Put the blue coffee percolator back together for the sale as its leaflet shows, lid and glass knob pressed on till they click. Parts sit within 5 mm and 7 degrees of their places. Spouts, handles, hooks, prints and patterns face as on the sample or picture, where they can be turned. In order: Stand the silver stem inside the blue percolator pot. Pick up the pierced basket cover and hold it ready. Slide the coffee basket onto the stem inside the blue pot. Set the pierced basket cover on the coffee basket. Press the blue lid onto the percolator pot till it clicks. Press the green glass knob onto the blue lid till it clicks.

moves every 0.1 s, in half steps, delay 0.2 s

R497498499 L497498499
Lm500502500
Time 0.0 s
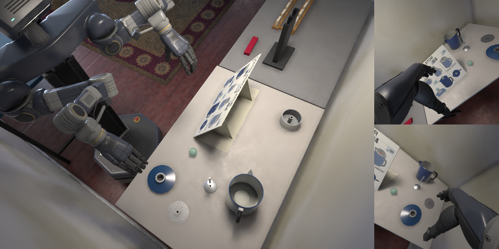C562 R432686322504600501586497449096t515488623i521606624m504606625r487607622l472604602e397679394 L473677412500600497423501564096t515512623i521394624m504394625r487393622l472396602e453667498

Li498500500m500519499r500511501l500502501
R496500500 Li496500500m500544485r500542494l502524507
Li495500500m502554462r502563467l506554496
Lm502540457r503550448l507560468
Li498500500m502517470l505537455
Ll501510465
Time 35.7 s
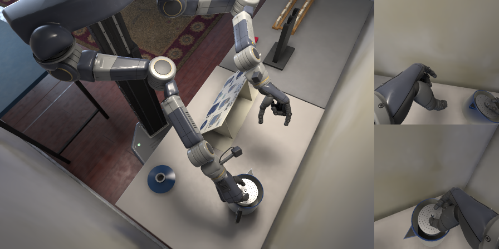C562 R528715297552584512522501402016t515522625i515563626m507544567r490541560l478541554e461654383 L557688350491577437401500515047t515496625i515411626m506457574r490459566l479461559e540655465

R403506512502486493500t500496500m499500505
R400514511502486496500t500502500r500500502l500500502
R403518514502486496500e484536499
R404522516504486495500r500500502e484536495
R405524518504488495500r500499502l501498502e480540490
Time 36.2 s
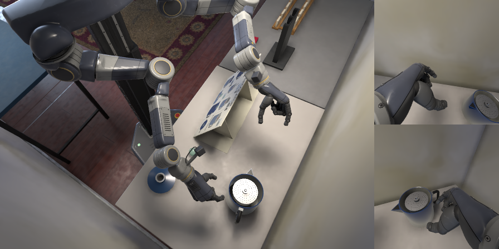C562 R502716300554582520533501406037t515511625i515582625m506544573r490541564l478541557e458661390 L557688350491577437401500515047t515496625i515411626m506457574r490459566l479461559e540655465

R405528520504488495500e476542488
R405530525504486495500l500499501e475542487
R407532526504486495500e472542484
R411534528504486495500e471540482
R412536530504488495500l501500500e469540483
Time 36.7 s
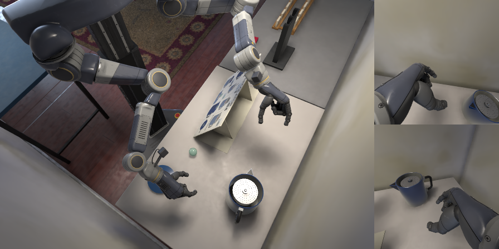C562 R477723306555579529545501411037t515511625i515582625m506544574r490540566l478539560e452672388 L557688350491577437401500515047t515496625i515411626m506457574r490459566l479461559e540655465

R413538531502488493500e467542483
R416542532502486493500e463542481
R418544531502486496500
R428548528503488498500
R443552521502490496500
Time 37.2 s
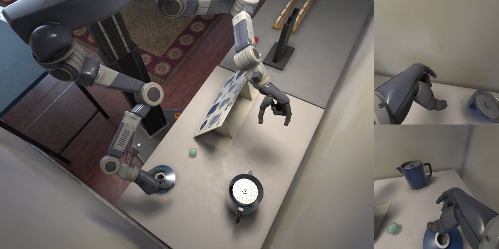C562 R453734315555575537555500417037t515511625i515582625m506544574r490540566l479539560e442684384 L557688350491577437401500515047t515496625i515411626m506457574r490459566l479461559e540655465

R467554513502494496500
R486550505
R496538501
R497524500500498500500
R498510501
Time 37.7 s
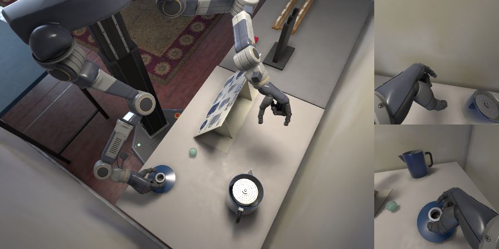C562 R443748319555573541561500420037t515511625i515582625m506544574r490540566l479539560e433692381 L557688350491577437401500515047t515496625i515411626m506457574r490459566l479461559e540655465

R498504501
hold
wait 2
R500500500t500504500i500495500
hold
R500500500t500504500i500495500
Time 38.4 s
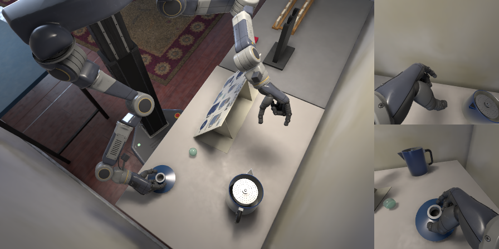C562 R443750319554573542561500421037t515511625i515582625m506544574r490540566l479539560e431693380 L557688350491577437401500515047t515496625i515411626m506457574r490459566l479461559e540655465

Rt500504500i500495500
Rt500504500i500495500
Rt500504500i500495500
Rt500504500i500495500
Rt499501500i500499500
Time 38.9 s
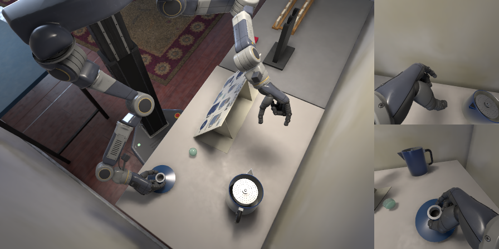C562 R443750319554573542561500421027t516517625i515575625m506544574r490540566l479539560e431693380 L557688350491577437401500515047t515496625i515411626m506457574r490459566l479461559e540655465

R498496501t500507499i501493499m500500499r500500499l500500499
R500480500500502500500t500514497i501486497m500500497r500500497l500500497
R507458500500504500500t502518496i502483496
R532440496500508500500m500500497r500500497l501500497e540470512
R557432492500512500500t502518496i502482496m500500497r500500497l501501497e555456519
R573430490500514500500m500500497
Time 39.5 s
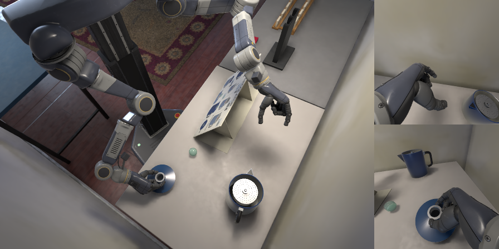C562 R444746319555573541560500420023t515520624i515573625m506544571r491540564l479539557e433691381 L557688350491577437401500515047t515496625i515411626m506457574r490459566l479461559e540655465

R579432487500514500500m500500497r500500497l500500498
R580434486500516500500m500500497r499500497l500500498
R580436486500516500500
R585438485499516498500m501500497r500501498l500501498
R586442484499516498500e535440526
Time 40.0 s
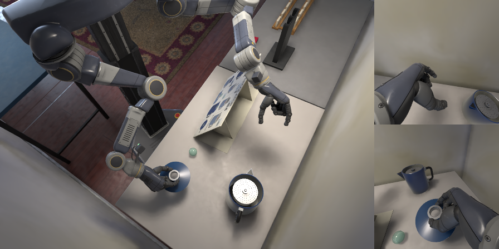C562 R464727315559573533549500413023t515521624i515573625m506544566r490540560l479540554e447678389 L557688350491577437401500515047t515496625i515411626m506457574r490459566l479461559e540655465

R589450482500516500500e533438520
R591456478500516500500m500501499r499501499l500501499e527444515
R593462476499516498500e522448509
R593466474499516498500
R595474472500516500500r500501499
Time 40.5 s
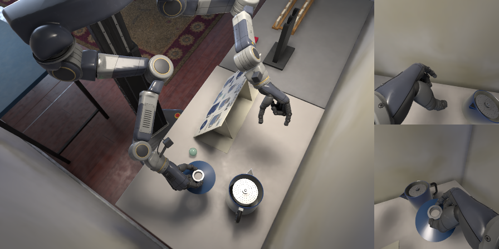C562 R487714311563573525536500407023t515521624i515573625m507544564r491541558l479541552e456662396 L557688350491577437401500515047t515496625i515411626m506457574r490459566l479461559e540655465

R595482470500516500500
R591488470500516500500e516460472
R584494471500516500500e514462466
R570500476499514498500e510470467
R552506483499510498500e508480464
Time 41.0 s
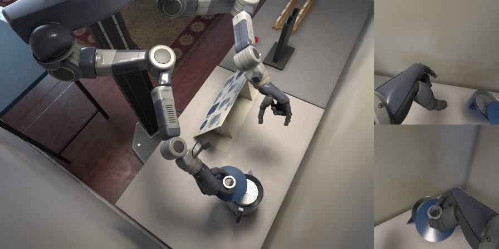C562 R514707302567573515522500402023t515521624i515573625m507545563r490542556l478542551e461650393 L557688350491577437401500515047t515496625i515411626m506457574r490459566l479461559e540655465

R527512492500506500500e503496475
R506518498
R496514501
hold
R496500501
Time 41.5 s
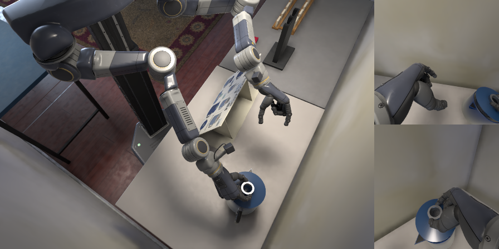C562 R530709297568573509513500401023t515521624i515573625m507545563r490542556l478542551e463646386 L557688350491577437401500515047t515496625i515411626m506457574r490459566l479461559e540655465

hold
hold
hold
R497506502498500501500
R498516504497500502500
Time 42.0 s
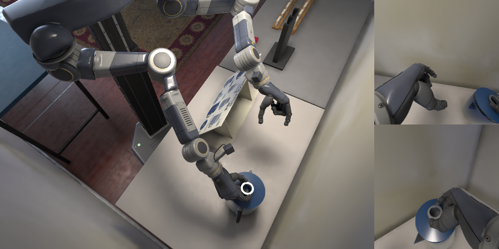C562 R530710297568573509513500401023t515521624i515573625m507545563r490542556l478542551e463647386 L557688350491577437401500515047t515496625i515411626m506457574r490459566l479461559e540655465

R500518503
R498516501
R496516501
R496518501
R496524501
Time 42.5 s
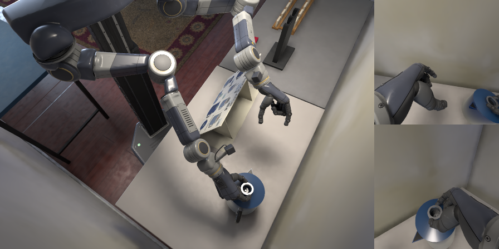C562 R530714298567574508513499401023t515521624i515573625m507545563r490542556l478542551e462650386 L557688350491577437401500515047t515496625i515411626m506457574r490459566l479461559e540655465

R496530501501500502500
R498538501
R500542500
R500542503
hold
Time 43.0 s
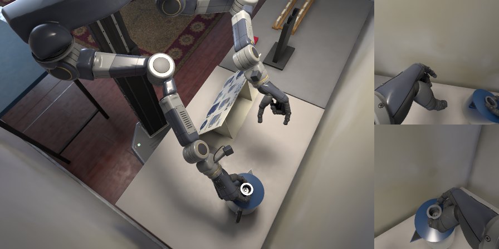C562 R529716297568573507513498401023t518520624i516572625m507545563r490542556l478542551e461653385 L556688351491577437401500515047t515496625i515411626m506457574r490459566l479461559e540655465

hold
R501526504t497514498i500488498r500501499
R501512504t496511498i499491498
R502504503t497509499i499493499
R500496503t497507499i499494499m500500501r500500501
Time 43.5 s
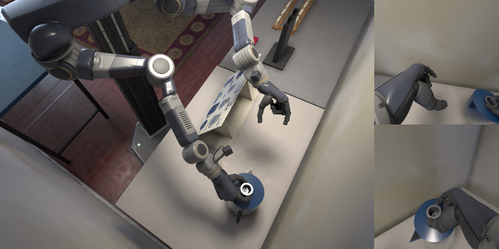C562 R529716297568573507513498401024t519520624i517572625m507545563r490542556l478542551e461653385 L556688351491577437401500515047t515496625i515411626m506457574r490459566l479461559e540656465

R498492504t499506500i500496500m500500502r500500502l500500501
R498490504t500506500m500499503r500499503l500499502
R497490502t501505500i500496500m500499503r500499503l501499503
Rm500499503r500499503l501499503
Rt502504499i500496499m500500503
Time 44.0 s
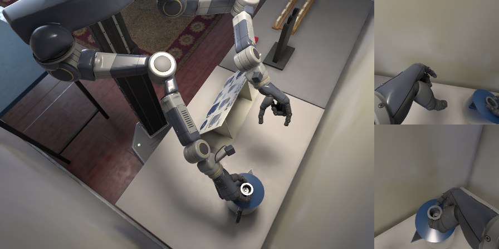C562 R530715297567574508513499401025t515519624i515573625m507545564r490543557l478542552e462650386 L557689350491577437401500515047t515496625i515411626m506457574r490459566l479461559e540655465

Rr500499502l500499502
Rm500500502
R496494501t502503500
Rt501502500i500497500
Rt500501500i500499500
Rt499499500i500501500m500500499
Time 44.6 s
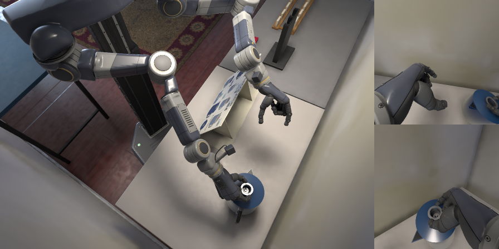C562 R530714297567574508513499401025t515519624i514574625m507544570r490541562l478539556e462650386 L557688350491577437401500515047t515496625i515411626m506457574r490459566l479461559e540655465

Rt499498500i500502500
Rt500496500i500503500
Rt500495500i500504500
Rt500494500i500507500m500500502r500500502l500500501
Ri501505500m500500504l500500502
Rm500500504r500500502
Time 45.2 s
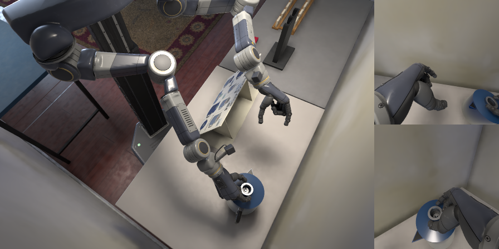C562 R530714298567574508513499401031t515515625i514578626m507544569r490541562l478539556e462650386 L557688350491577437401500515047t515496625i515411626m506457574r490459566l479461559e540655465

Rm499500503r500500502l501500502
R497496500r500500502
R497480500500498500500m500500501e505480494
R492466503500494500500l500500501
R469470519500486500500
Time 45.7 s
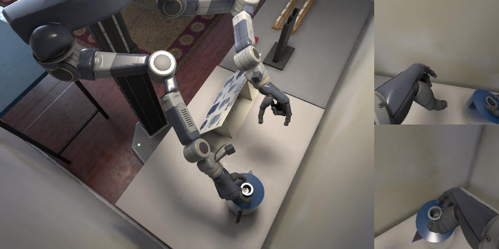C562 R530713298567574508513499401037t515511625i515582626m506544574r490541565l479539559e462650386 L557688350491577437401500515047t515496625i515411626m506457574r490459566l479461559e540655465

R445482537500474500500
R431500548502468499500
R426516552502466499500e486540518
R425526553502464499500e486540511
R426532555502464499500e482544506
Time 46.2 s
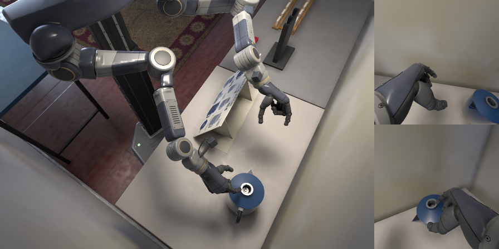C562 R518709306564574522533500405037t515511625i515582626m506544574r490541566l479539559e461652392 L557688350491577437401500515047t515496625i515411626m506457574r490459566l479461559e540655465

R431536558502466499500e479546506
R434540561502466499500e478546504
R438546563500464500500e477546500
R443548564500464500500e476544501
R448552563503466500500
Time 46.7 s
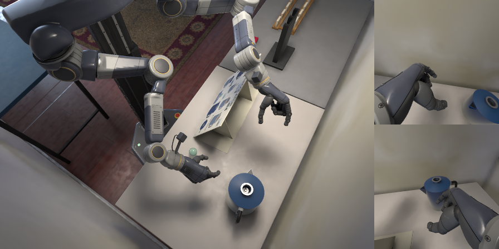C562 R499718323554574541561499421037t515511625i515582626m506544574r490541566l479539559e456664396 L557688350491577437401500515047t515496625i515411626m506457574r490459566l479461559e540655465

R452554562503466500500
R455558563502466499500
R458560560502468499500
R463560551502472499500e473532498
R470560540500478500500
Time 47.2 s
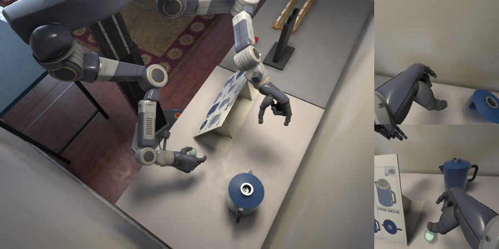C562 R486732339539574555582500442037t515511625i515582626m506544574r490541566l479539559e447676397 L557688350491577437401500515047t515496625i515411626m506457574r490459566l479461559e540655465

R483556523500484500500
R493550508501490502500
R497538500
R497524500500498500500
R498510501
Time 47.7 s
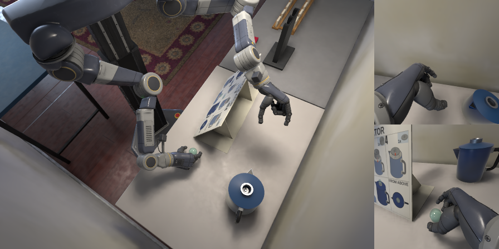C562 R480749349528573563591500459037t515511625i515582626m506544574r490541566l479539559e441684395 L557688350491577437401500515047t515496625i515411626m506457574r490459566l479461559e540655465

R497502500
R497500500
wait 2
R499502498t500505500i500496500
hold
Ri500495500
